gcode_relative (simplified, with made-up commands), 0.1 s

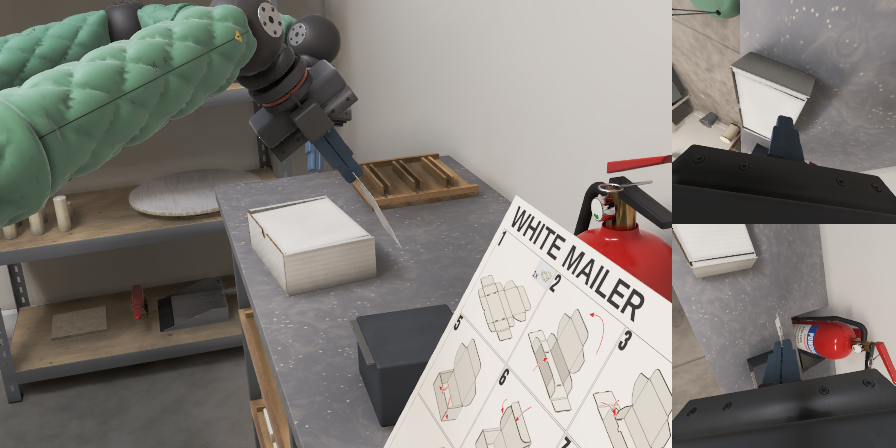R 787 -311 1027, 53 15 -83, 84 3 54, 0. L 802 57 925, -15 -49 -86, 96 14 -24, 0. Base. Camera 602 -1272 1331, 16 92 -36, 98 -19 -7

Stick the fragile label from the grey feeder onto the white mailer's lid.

T1 G91 G1 X1.9 Y24.4 Z0.6 A0.0 B0.7 C0.6 S0.0
